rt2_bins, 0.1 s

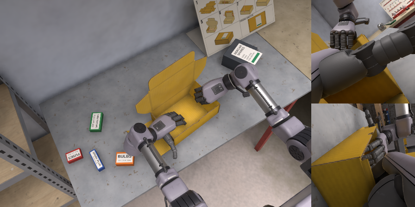R 559 -91 44, 56 22 -80, -20 97 13, 45, tips 16 -9 124, 21 51 123, 5 50 122, -11 50 119, -29 51 107. L 514 65 -4, 7 -48 -87, -11 87 -49, 82, tips 118 7 27, 24 -91 126, 5 -90 127, -14 -84 122, -37 -92 108. Base. Camera 115 309 1028, 46 -20 -86, -52 -85 -8

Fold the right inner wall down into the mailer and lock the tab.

0 129 128 126 132 120 131 147 128 128 128 128 128 128 128 128 128 128 128 128 128 128 128 128 128 128 128 128 128 41 128 128 128 128 128 128 128 128 128 128 128 128 128 128 128 128 128 128
